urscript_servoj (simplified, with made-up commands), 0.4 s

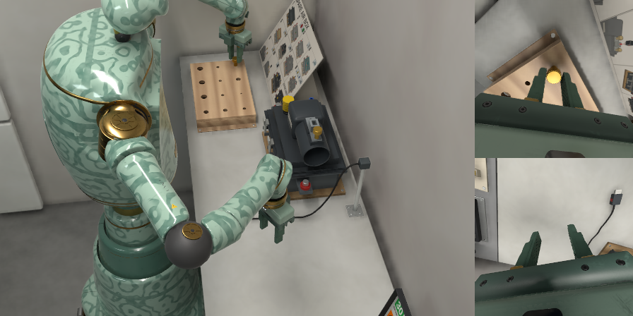R joints 84 68 -91 122 109 -99 51, 387 -309 181, 1 -1 -100, -55 84 -1, 46. L joints 36 83 -57 90 105 -75 -105, 357 553 79, 0 0 -100, 74 -67 0, 26. Torso joints 363. Base. Camera 245 -1229 1397, 4 70 -72, 100 -7 -1
right: servoj([1.4648, 1.1949, -1.5870, 2.1283, 1.9105, -1.7256, 0.8947])
right: rq_move(148)
left: servoj([0.6236, 1.4545, -0.9903, 1.5623, 1.8292, -1.3116, -1.8356])
left: rq_move(195)
set_torso([0.363])
set_base([0.000, 0.000, 0.0000])

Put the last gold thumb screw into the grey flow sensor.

left: servoj([0.6290, 1.4621, -0.9860, 1.5703, 1.8376, -1.3237, -1.8305])
left: rq_move(255)
